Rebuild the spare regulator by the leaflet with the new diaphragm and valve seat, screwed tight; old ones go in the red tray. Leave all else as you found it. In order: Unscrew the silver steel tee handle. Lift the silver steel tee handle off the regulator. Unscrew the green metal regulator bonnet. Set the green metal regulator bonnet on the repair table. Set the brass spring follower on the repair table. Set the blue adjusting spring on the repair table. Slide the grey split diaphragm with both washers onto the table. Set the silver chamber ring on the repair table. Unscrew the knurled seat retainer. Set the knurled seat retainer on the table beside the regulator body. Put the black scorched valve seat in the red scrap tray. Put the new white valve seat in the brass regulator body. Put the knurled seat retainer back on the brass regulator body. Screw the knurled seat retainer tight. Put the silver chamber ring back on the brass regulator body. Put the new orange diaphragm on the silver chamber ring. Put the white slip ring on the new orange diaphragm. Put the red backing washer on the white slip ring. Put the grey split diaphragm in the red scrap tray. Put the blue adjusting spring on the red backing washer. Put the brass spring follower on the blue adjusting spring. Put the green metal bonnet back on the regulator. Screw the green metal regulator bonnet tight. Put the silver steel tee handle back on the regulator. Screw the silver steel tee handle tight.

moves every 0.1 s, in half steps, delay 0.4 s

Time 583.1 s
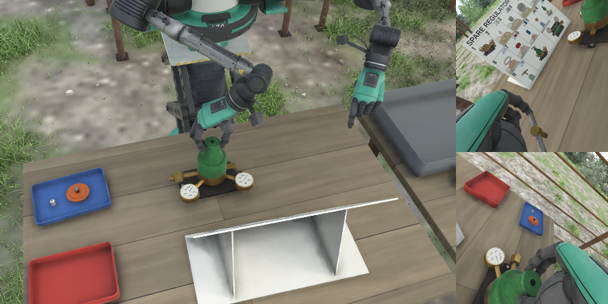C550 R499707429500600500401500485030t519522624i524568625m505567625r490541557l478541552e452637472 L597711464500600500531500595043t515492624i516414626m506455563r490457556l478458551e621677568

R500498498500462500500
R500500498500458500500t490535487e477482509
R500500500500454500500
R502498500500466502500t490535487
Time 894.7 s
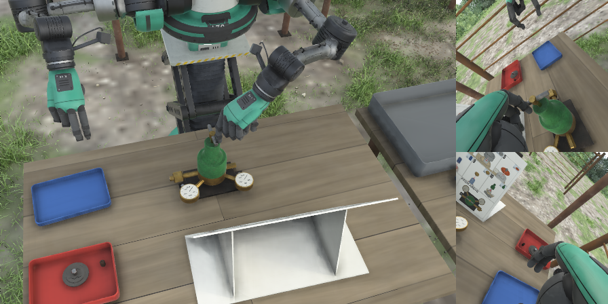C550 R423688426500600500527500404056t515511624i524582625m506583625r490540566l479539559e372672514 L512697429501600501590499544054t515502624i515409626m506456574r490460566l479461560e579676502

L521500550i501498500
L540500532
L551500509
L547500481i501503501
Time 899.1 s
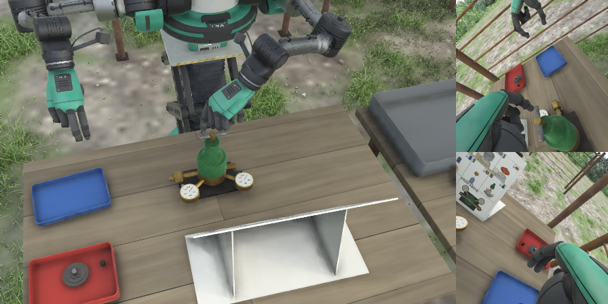C550 R422688426500600500527500404056t515511624i524582625m506583625r490540566l479539559e372672514 L507687432501600500588499548056t515502624i521406626m506456574r490460566l479461560e578671501

L575500566502460500500
L574500563502460500500
L574500561502460500500
L576500562502462500500
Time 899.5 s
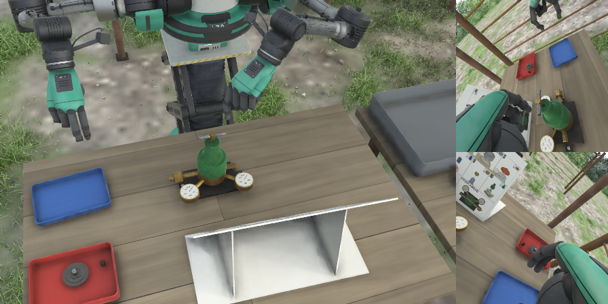C550 R423688426500600500527500404056t515511624i524582625m506583625r490540566l479539559e372672514 L522684444500600499571500571056t515502624i515405625m506456574r490460566l479461560e596671512

L574500561502462498500
L569500556502464498500e540488572
L554498544502472500500
L536498529500480500500
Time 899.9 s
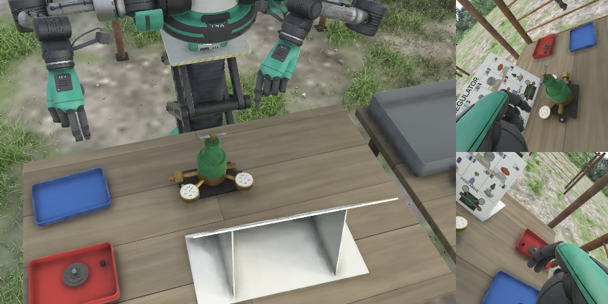C550 R422689426500600500527500404056t515511624i524582625m506583625r490540566l479539559e372672514 L538684457500600499547501588056t515502624i515405626m506456574r490460566l479461560e610672528

L518500515
L505500505502498498500
hold
L500500500
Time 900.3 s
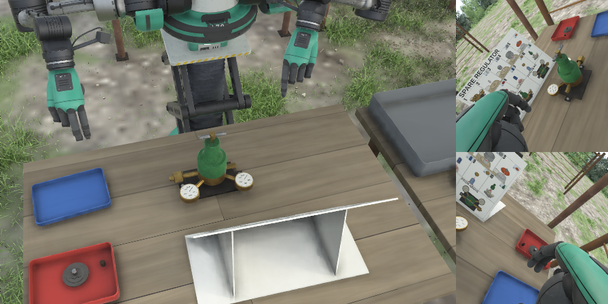C550 R422688426500600500527500404056t515511624i524582625m506583625r490540566l479539559e372672514 L550684467500600499527501596056t515502624i515405626m506456574r490460566l479461560e616670541

hold
hold
hold
hold
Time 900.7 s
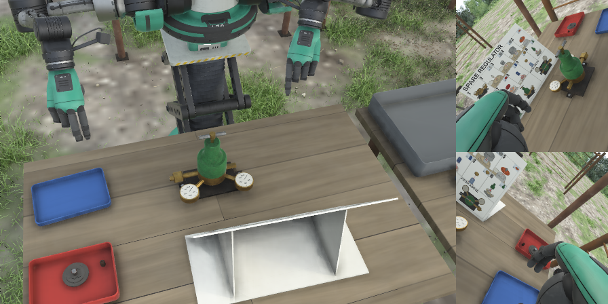C550 R422689426500600500527500404056t515511624i524582625m506583625r490540566l479539559e372672514 L550684468500600500526500597056t515502624i515405626m506456574r490460566l479461560e617670541

hold
hold
hold
hold
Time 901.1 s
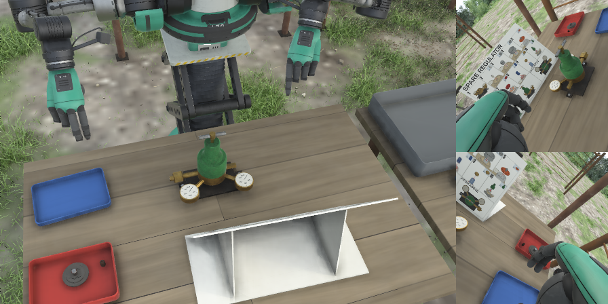C550 R422688426500600500527500404056t515511624i524582625m506583625r490540566l479539559e372672514 L550684468500600500526500597056t515502624i515405626m506456574r490460566l479461560e617670541

hold
hold
hold
hold
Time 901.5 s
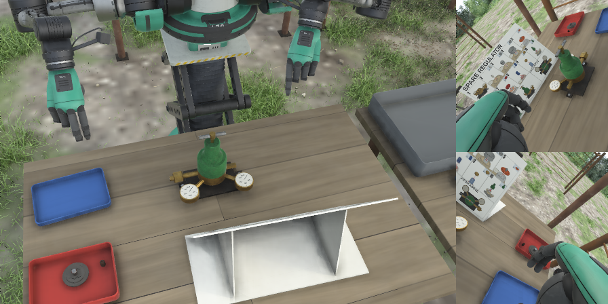C550 R422688426500600500527500404056t515511624i524582625m506583625r490540566l479539559e372672514 L550684468500600500526500597056t515502624i515405626m506456574r490460566l479461560e617670541

done
